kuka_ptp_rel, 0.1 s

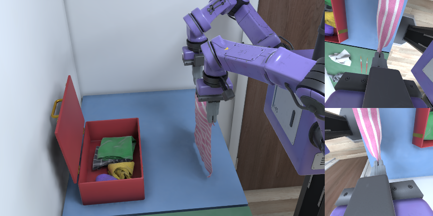R joints 144 55 63 121 -15 -115 6, 371 -192 272, -5 -1 -100, 100 3 -5, 2. L joints 151 21 61 111 -10 -88 5, 363 27 271, 0 0 -100, -100 -3 0, 2. Torso joints 672. Base. Camera 560 856 890, -5 -82 -57, -100 7 -2

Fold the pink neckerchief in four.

R: GRIP(2.2)
L: GRIP(1.9)
